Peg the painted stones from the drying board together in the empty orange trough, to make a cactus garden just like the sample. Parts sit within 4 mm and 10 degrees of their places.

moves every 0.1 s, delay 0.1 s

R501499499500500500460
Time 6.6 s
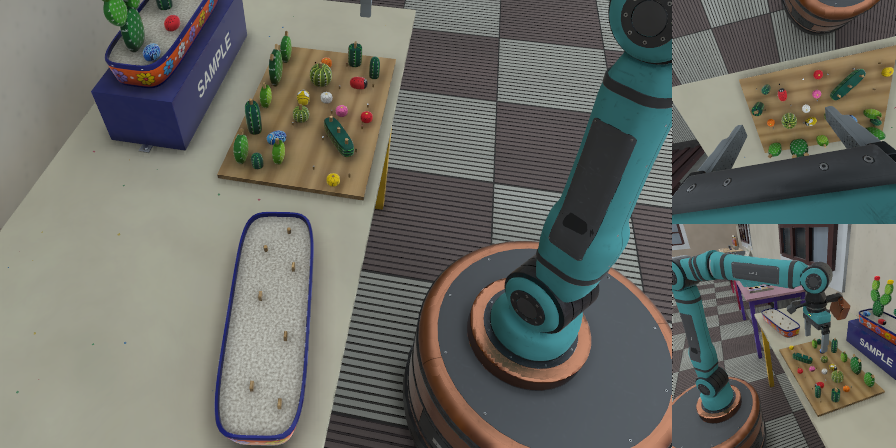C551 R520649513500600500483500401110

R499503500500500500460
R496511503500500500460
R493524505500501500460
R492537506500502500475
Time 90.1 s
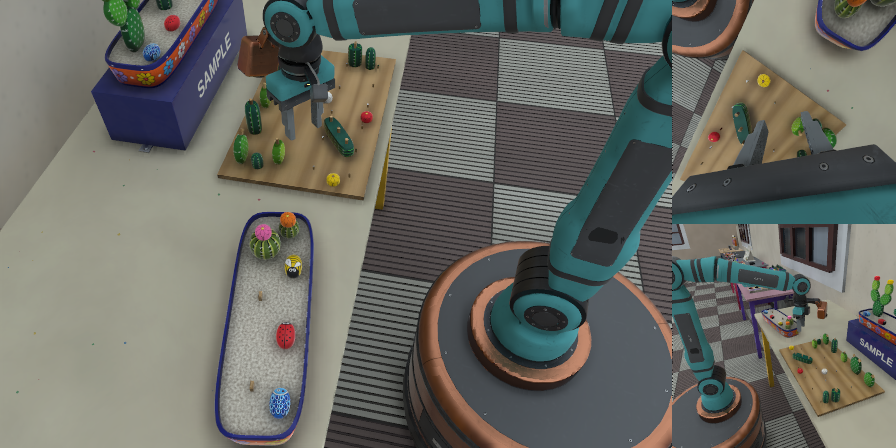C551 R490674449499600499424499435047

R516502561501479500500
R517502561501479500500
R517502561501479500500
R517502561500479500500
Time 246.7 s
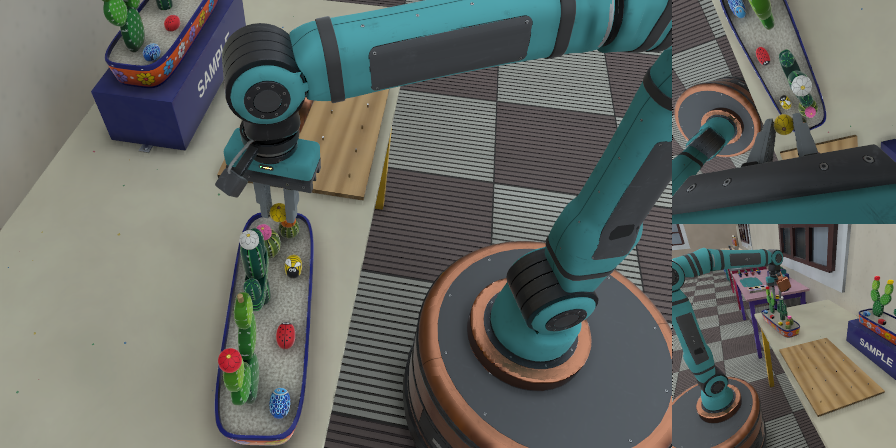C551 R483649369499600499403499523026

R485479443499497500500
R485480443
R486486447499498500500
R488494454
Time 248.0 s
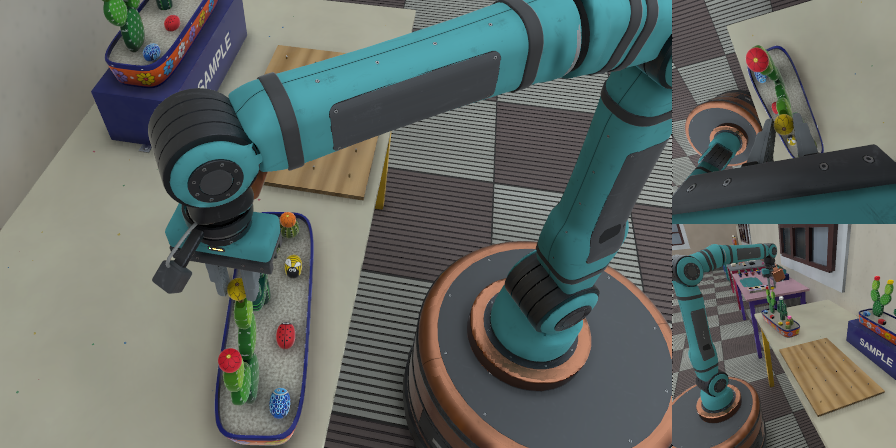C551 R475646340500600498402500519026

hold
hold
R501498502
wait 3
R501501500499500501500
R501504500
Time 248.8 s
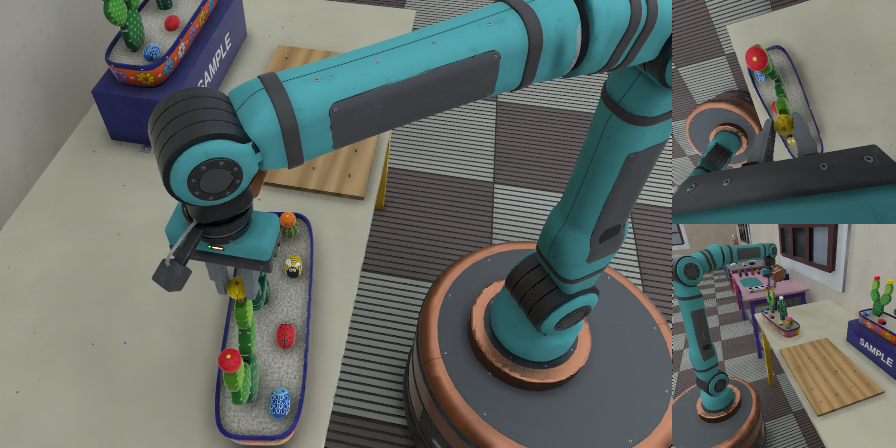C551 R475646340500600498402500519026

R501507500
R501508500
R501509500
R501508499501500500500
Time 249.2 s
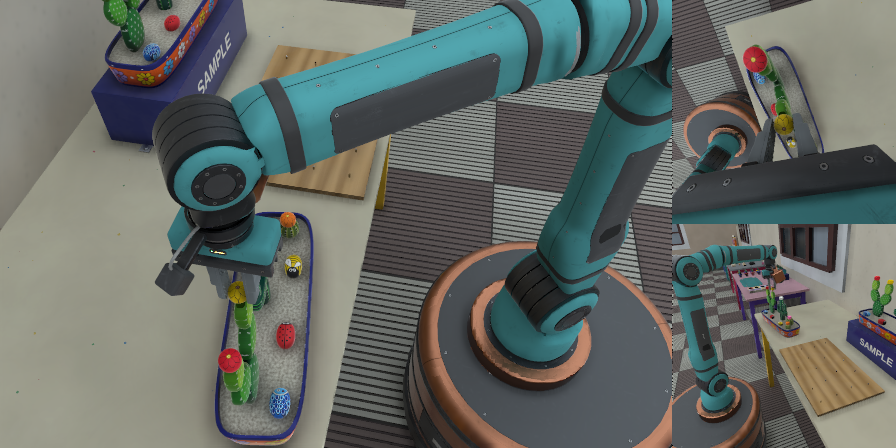C551 R475649340499600498402499519026

R501506499
R501503499502500500500
R501500500
R501499500
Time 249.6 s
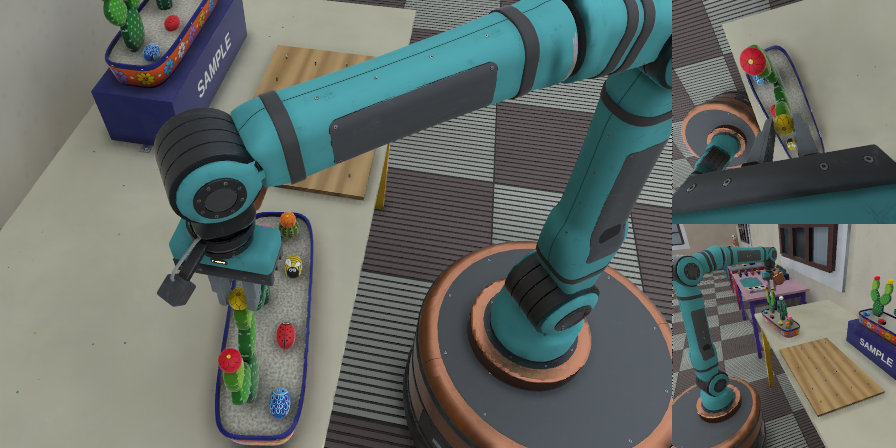C551 R475651339499600499402499519026

hold
hold
R501499501500500500513
hold
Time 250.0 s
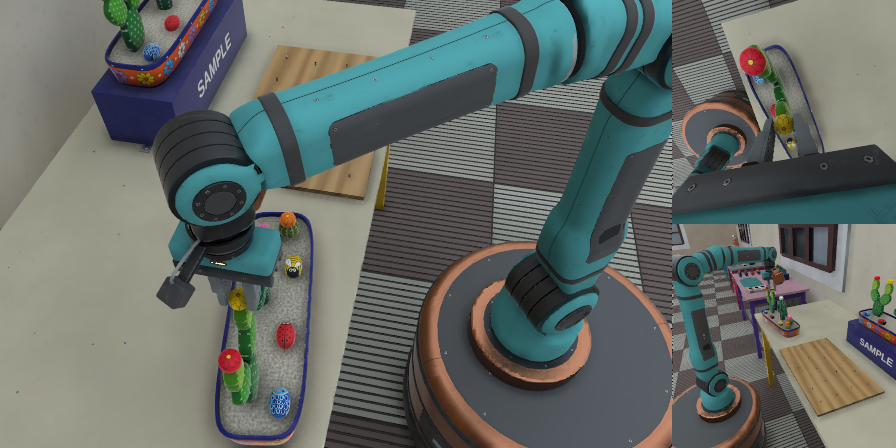C551 R475651339499600500402499519026

hold
hold
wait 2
R501491501499500500540
R502481501499500500540
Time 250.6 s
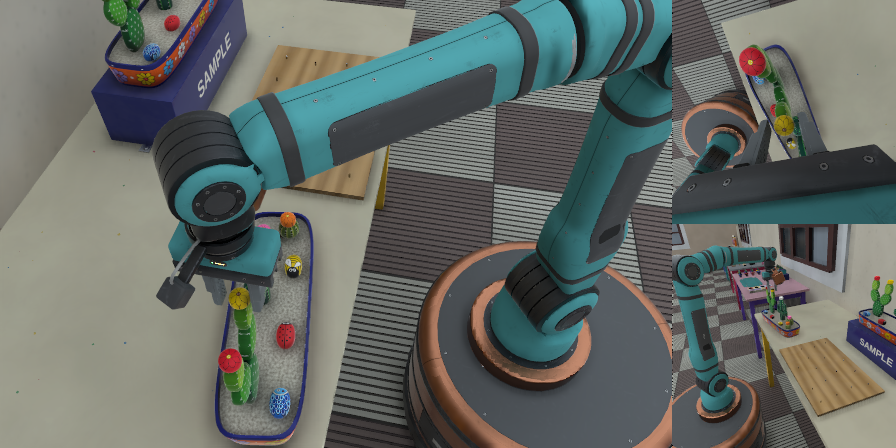C551 R475651339499600500402499519041

R505468502500500500540
R510460505500500500522
R518457508
R525460512
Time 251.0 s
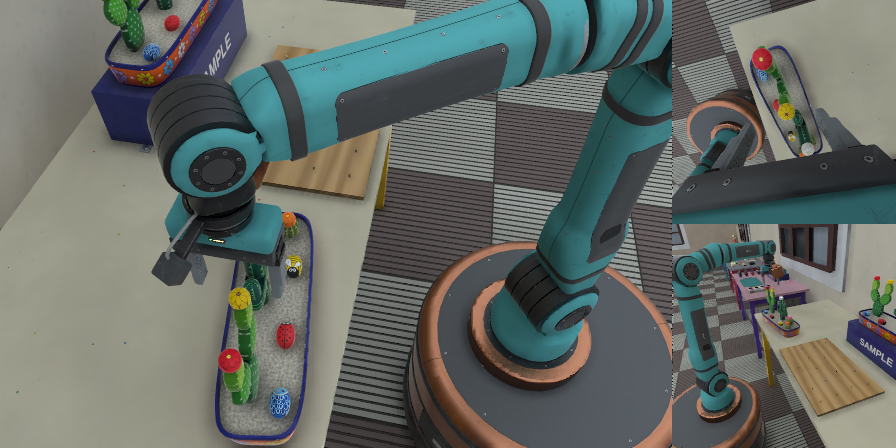C551 R478638341499600499402499519085

R530467513
R531476514
R524485511
R517491508
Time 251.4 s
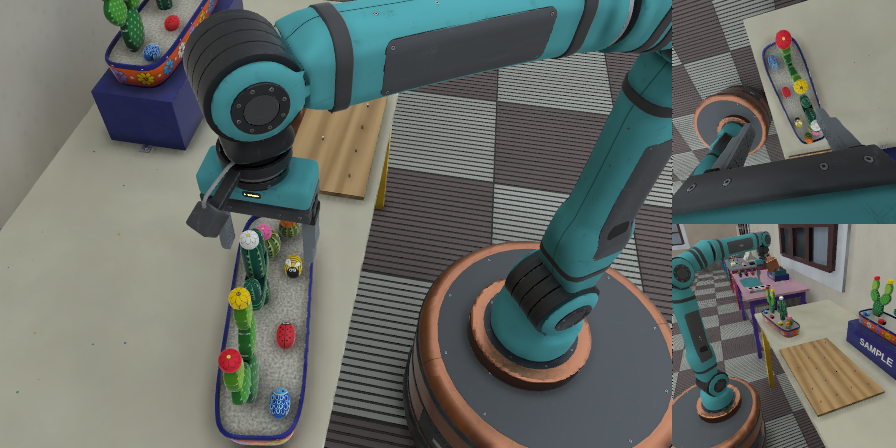C551 R488628345499600499402499519085

R508496504
hold
hold
hold
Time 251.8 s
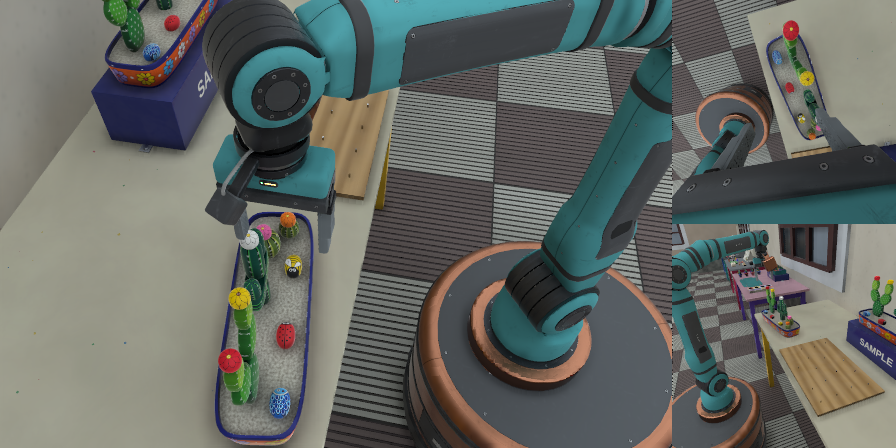C551 R490628346499600499402500519085

hold
hold
hold
hold
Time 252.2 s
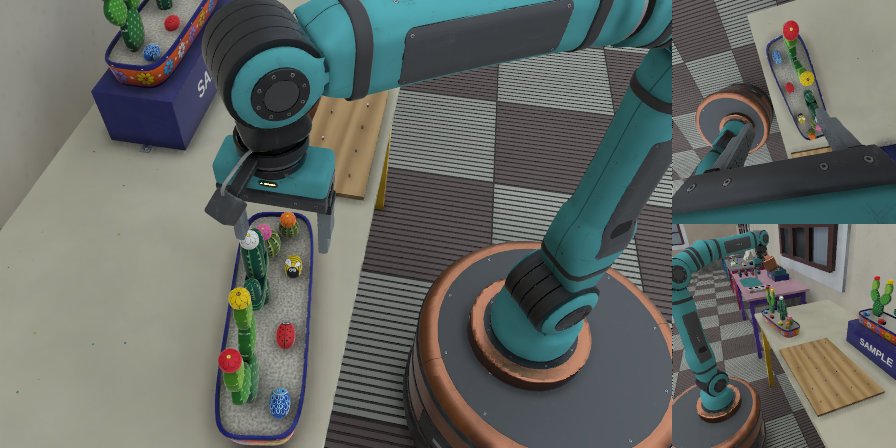C551 R490628346499600499402500519085

hold
hold
hold
hold
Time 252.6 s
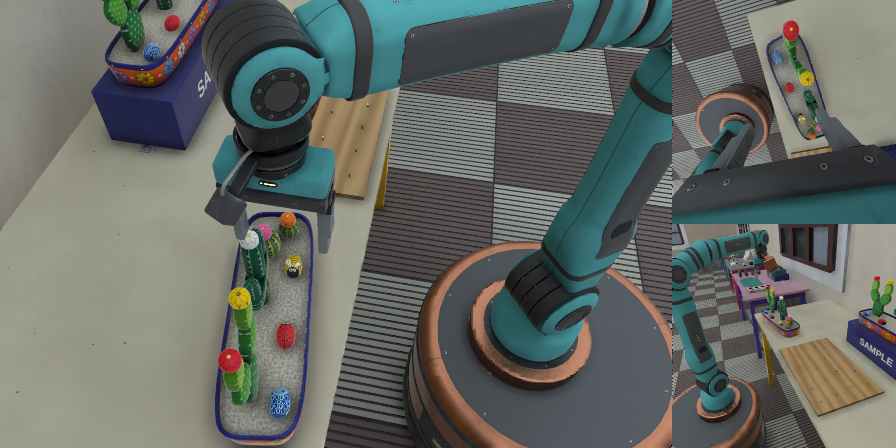C551 R490628346499600499402500519085

done
